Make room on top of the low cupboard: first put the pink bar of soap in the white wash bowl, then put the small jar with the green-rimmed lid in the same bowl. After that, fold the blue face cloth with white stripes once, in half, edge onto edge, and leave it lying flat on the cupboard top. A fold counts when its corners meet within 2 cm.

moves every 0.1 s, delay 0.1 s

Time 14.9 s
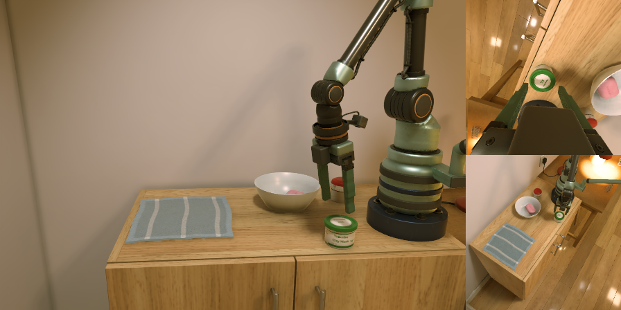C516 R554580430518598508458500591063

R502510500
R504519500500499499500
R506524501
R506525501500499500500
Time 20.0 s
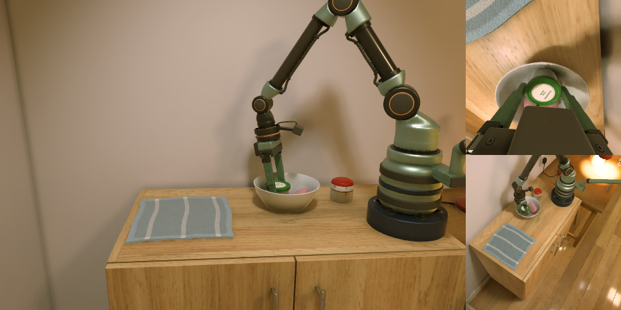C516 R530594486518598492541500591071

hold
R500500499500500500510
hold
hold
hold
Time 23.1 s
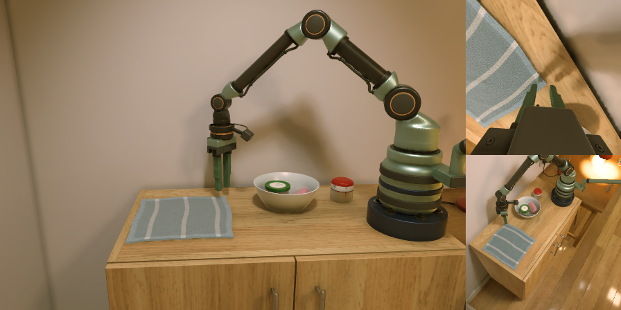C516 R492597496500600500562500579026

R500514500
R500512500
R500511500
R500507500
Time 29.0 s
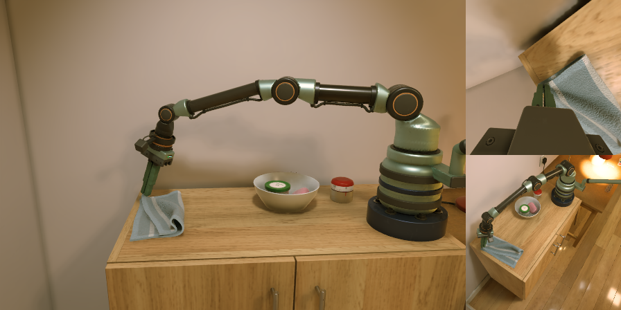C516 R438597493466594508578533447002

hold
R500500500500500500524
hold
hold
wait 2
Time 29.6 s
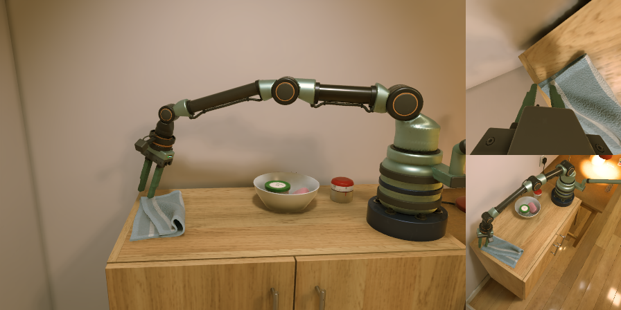C516 R438597493466594508578533447026

hold
R500492500
R500480500
R501471495501496499500
R505469488503488496500
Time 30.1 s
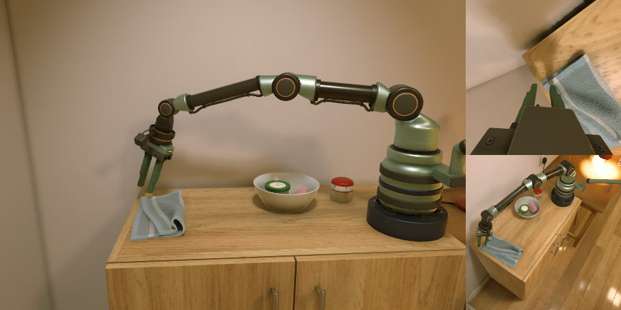C516 R438590492466594508579533449026

R508476480505479494500
R510487476506474494500
R511496473506471494500
R511499472506470493500
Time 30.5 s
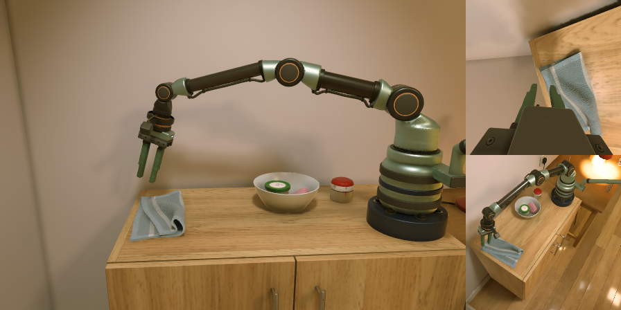C516 R442583482472596505594528482026

R511500473506470493500
R511499472505470494500
R511499472505470494500
R511499472505470494500
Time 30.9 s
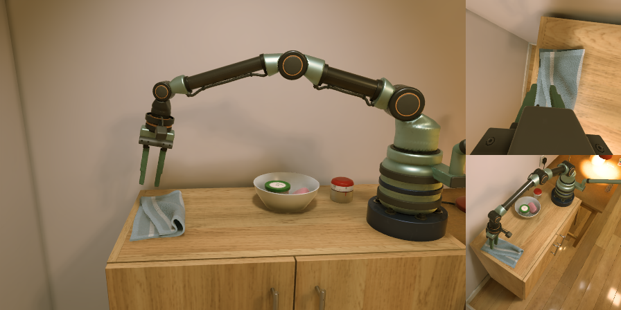C516 R446583471479598502595519526026

R511500473504470495500
R511501473504470495500
R511502473503470494500
R511505473503470494500
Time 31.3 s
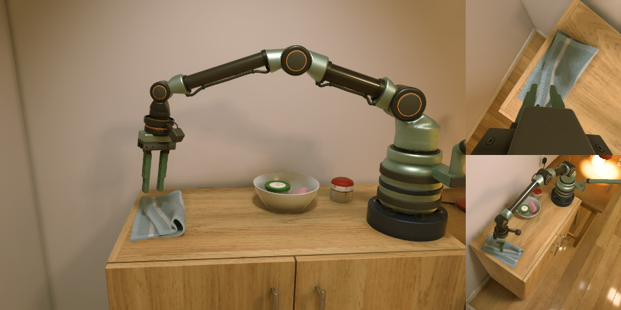C516 R451583460487599501575510565026

R511507473503470495500
R511508473502469495500
R511508473502470495500
R511508473501470495500
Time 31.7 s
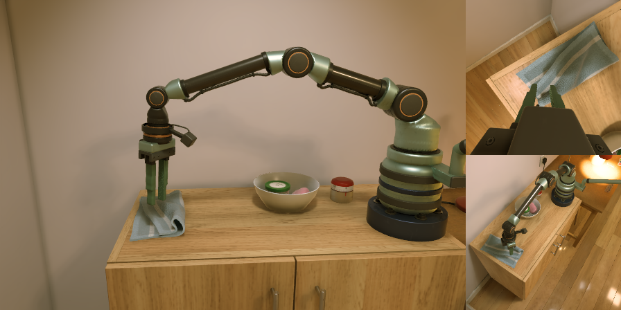C516 R455586448494600500540503591026

R510507477501473495500
R507506481501478496500
R505504488500486498500
R502502494500493499500
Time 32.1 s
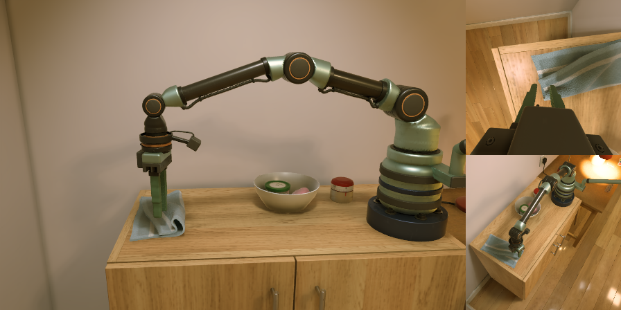C516 R459589440500600500510500600026

hold
hold
R500499501500501500500
R500505501
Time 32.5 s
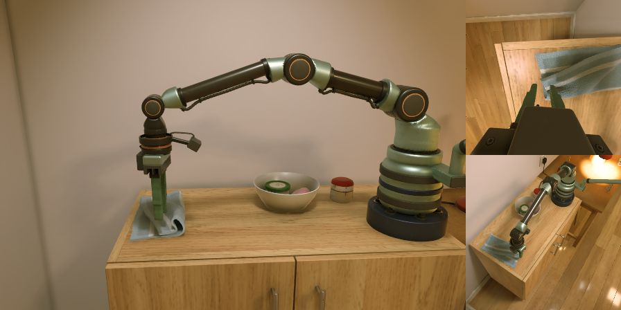C516 R459589440500600500508500600026

R500515500
R500523500
R499522500
R499520501
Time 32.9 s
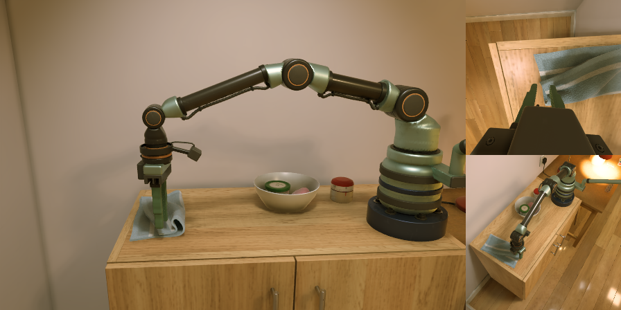C516 R458597440500600500509500600026

R500517500
R500512500
hold
hold
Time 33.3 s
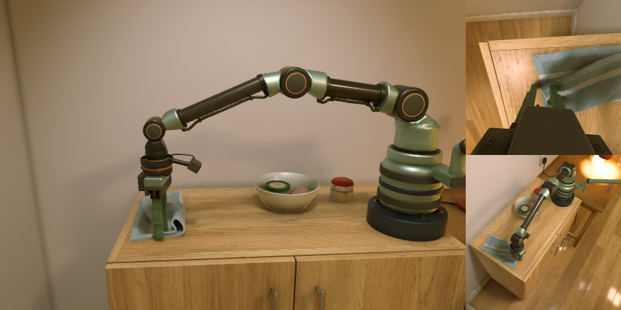C516 R458601440500600500509500600026

R501503500500500500494
hold
hold
R501503500500500500494
hold
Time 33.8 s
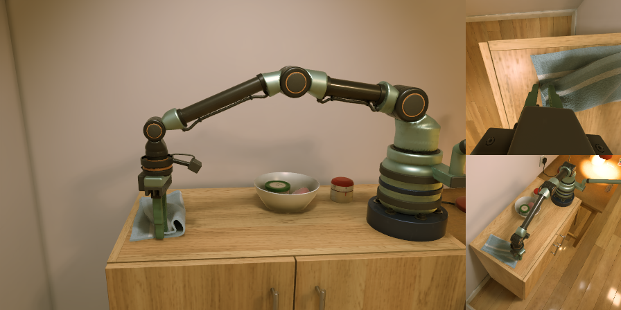C516 R458601440500600500509500600015

R501503500500500499495
hold
R501503499500500500497
hold
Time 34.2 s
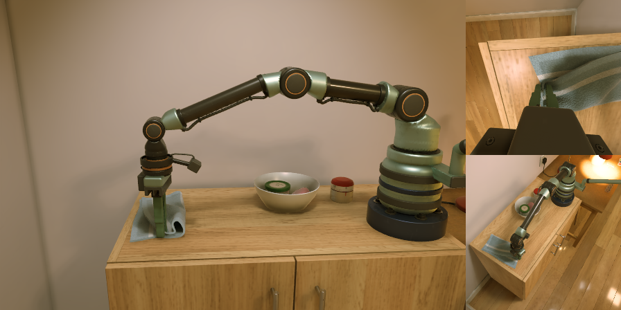C516 R458601440500600500509500600005

R501503499500500500497
hold
hold
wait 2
R501494501500499500504
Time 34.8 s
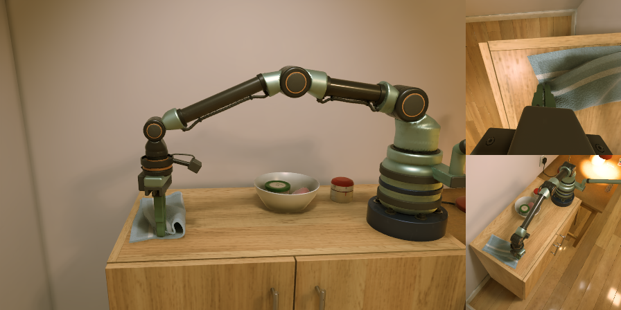C516 R458601440500600500509500600002

R501484502
R499475505500500500500
R497471508
R493472512500500501500
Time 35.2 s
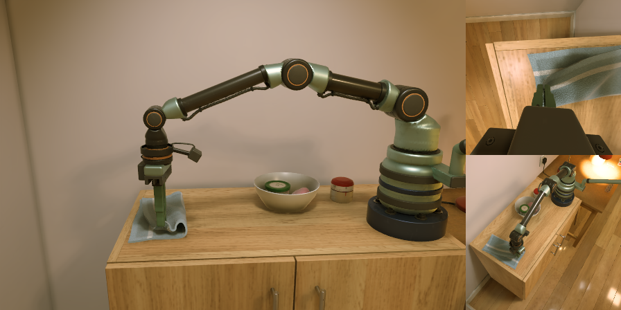C516 R458594441499600500508500600003

R490474515
R490478515500500501500
R492484512500500501500
R494490507
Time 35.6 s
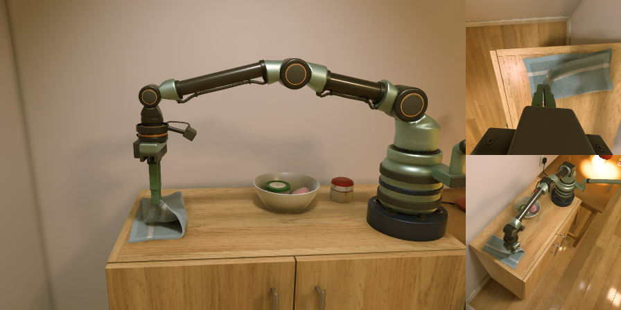C516 R455584447498600500508500600003

hold
hold
hold
R493506492500500503500
R487513484500500506500
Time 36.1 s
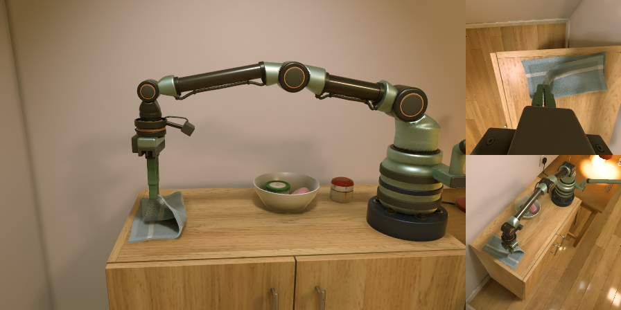C516 R453582448497600500508500600003

R484518479499500508500
R483520479499500509500
R484521483499500508500
R487523486499500507500
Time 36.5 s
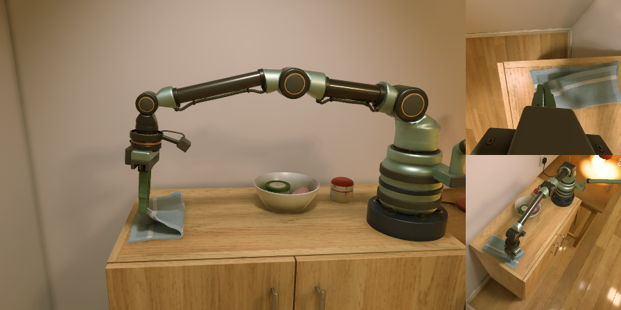C516 R447590440486599499508502600003

R489521490499500506500
R491518493499500505500
R495511496
hold
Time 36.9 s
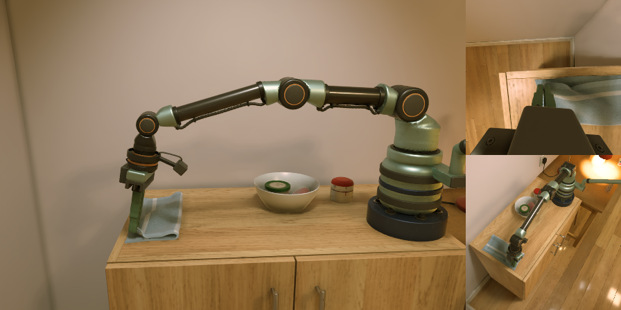C516 R443598436479598498508504600003

hold
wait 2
R500500500500500500523
hold
hold
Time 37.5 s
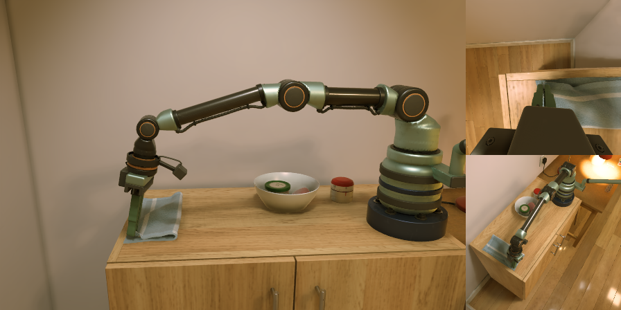C516 R442598436478598498508504600025

hold
R502493500
R505480500
R506470501
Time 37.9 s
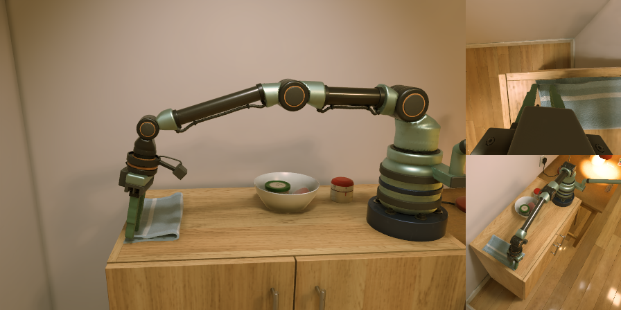C516 R443596436478598498508504600026

R507468501
R506475501
hold
R501498500
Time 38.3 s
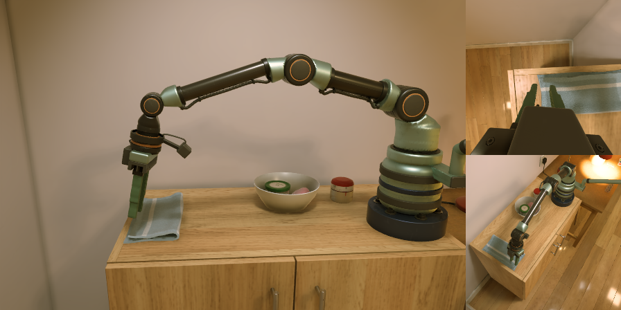C516 R445585437478598498508504600026

hold
hold
R507493501500500498540
R514484502501500495540
R521475503501500493540
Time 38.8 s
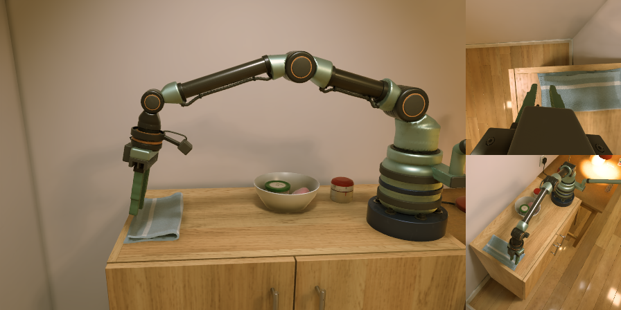C516 R447583437480598498508504600026

R527470503501500491540
R530467503501500490516
R530468503501500490500
R524474503501500492500
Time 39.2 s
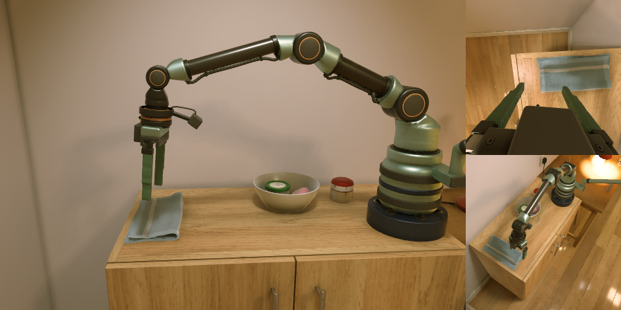C516 R458570438492600499508501600080

R517481502501500494500
R509491501
R503497500500500498500
hold
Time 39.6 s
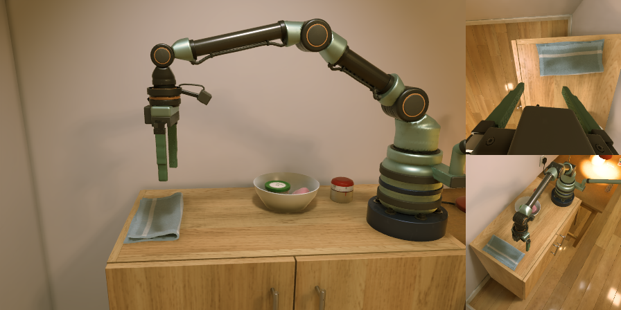C516 R464564439499600500508500600080

R500500500
hold
hold
hold
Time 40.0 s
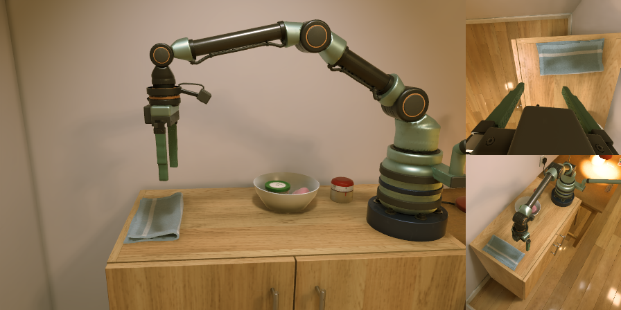C516 R464564439500600500508500600080

hold
hold
hold
hold
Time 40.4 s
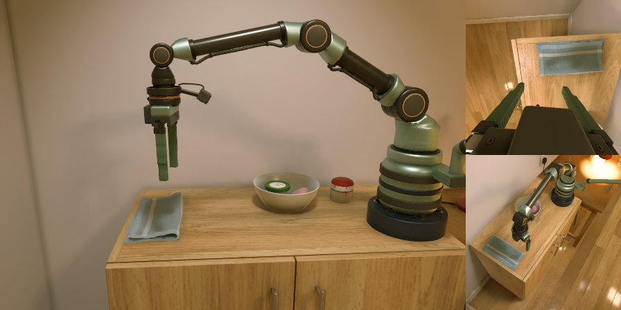C516 R464564439500600500508500600080

hold
hold
hold
hold
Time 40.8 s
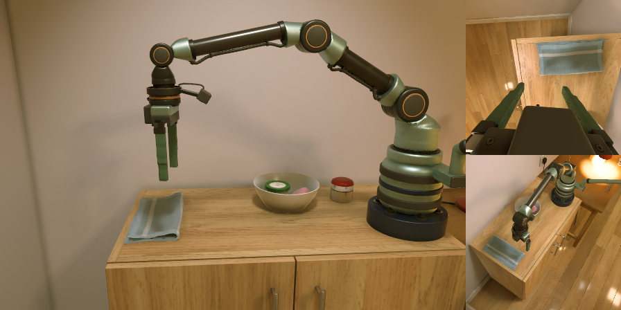C516 R464564439500600500508500600080

done
